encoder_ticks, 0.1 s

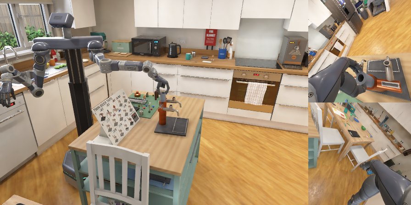R joints 95 24 -43 123 46 -106 -24, 330 -404 256, 0 0 -100, 100 0 0, 96, tips 15 -12 123, 21 106 124, 4 106 125, -13 107 122, -28 104 102. L joints 18 87 88 50 -106 -58 36, 464 687 284, 1 0 -100, 15 -99 0, 34, tips 15 -21 124, 23 -70 125, 6 -70 125, -10 -43 56, -22 -42 51. Torso joints 687. Base. Camera 1889 331 877, -89 18 -42, 20 98 0
3126,2324,1560,3442,2572,847,1779,96,15,-12,123,21,106,124,4,106,125,-13,107,122,-28,104,102,2256,3038,3046,2622,837,1388,2454,34,15,-21,124,23,-70,125,6,-70,125,-10,-43,56,-22,-42,51,687,0,0,2048

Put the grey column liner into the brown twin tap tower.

3125,2324,1560,3443,2572,847,1779,96,15,-12,123,21,106,124,4,106,125,-13,107,122,-28,104,102,2256,3029,3048,2624,842,1395,2455,19,16,-35,121,23,-63,123,6,-63,123,-10,-43,56,-21,-41,51,687,0,0,2048
